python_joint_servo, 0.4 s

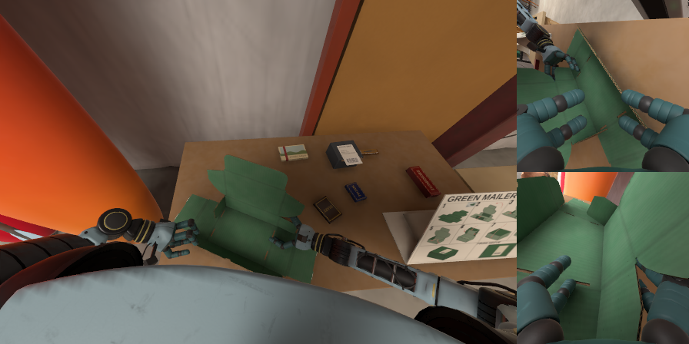R joints 18 51 -81 99 7 18 88, 309 -30 46, 29 90 -34, 92 -16 36, 79, tips 18 -48 131, 19 48 131, -19 48 131, -19 -47 131. L joints -64 41 23 128 95 -66 -72, 192 225 122, 5 -76 -65, -46 56 -69, 38, tips 19 27 112, 19 -27 112, -19 -27 112, -19 27 112. Torso joints 774. Base. Head 10 57. Camera 120 12 701, 54 9 -84, 17 -98 0
right.servo_j([0.308, 0.887, -1.418, 1.720, 0.114, 0.308, 1.534])
right.gripper.move(0.079)
right.move_thumb(0.018, -0.048, 0.131)
right.move_index(0.019, 0.048, 0.131)
right.move_middle(-0.019, 0.048, 0.131)
right.move_ring(-0.019, -0.047, 0.131)
left.servo_j([-1.111, 0.718, 0.407, 2.235, 1.667, -1.152, -1.259])
left.gripper.move(0.038)
left.move_thumb(0.019, 0.027, 0.112)
left.move_index(0.019, -0.027, 0.112)
left.move_middle(-0.019, -0.027, 0.112)
left.move_ring(-0.019, 0.027, 0.112)
torso.move(0.774)
base.move(0.000, 0.000, 0.000)
head.move(0.174, 0.996)

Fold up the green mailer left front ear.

right.servo_j([0.279, 0.877, -1.397, 1.711, 0.109, 0.298, 1.498])
right.gripper.move(0.078)
right.move_index(0.019, 0.046, 0.131)
right.move_middle(-0.019, 0.047, 0.131)
right.move_ring(-0.019, -0.079, 0.121)
left.servo_j([-0.959, 0.599, 0.419, 2.040, 1.631, -1.559, -1.967])
left.move_thumb(0.019, 0.027, 0.111)
left.move_index(0.019, -0.028, 0.112)
left.move_middle(-0.019, -0.028, 0.112)
torso.move(0.773)
